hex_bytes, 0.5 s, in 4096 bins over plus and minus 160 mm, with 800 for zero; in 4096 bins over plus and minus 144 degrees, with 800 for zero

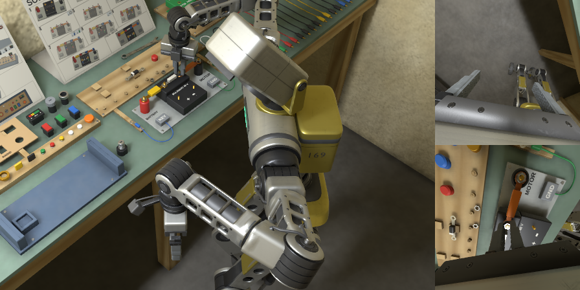R -75 1341 1447, 0 100 0, 97 0 -25, 12. L -50 1164 718, 0 100 0, -5 0 100, 110. Base. Camera 2279, 3 76 64, 100 -4 0

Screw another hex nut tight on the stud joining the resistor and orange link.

8007FF7CD8008007FCC10800800800800800800000800800800
